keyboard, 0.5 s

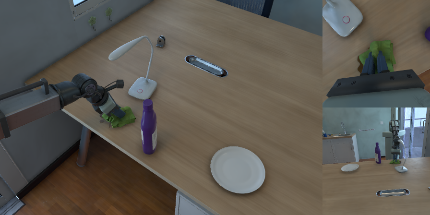R -160 855 761, 42 88 24, 51 0 -86, 13. Camera 1525, 0 74 68, 100 0 0

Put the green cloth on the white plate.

> x6
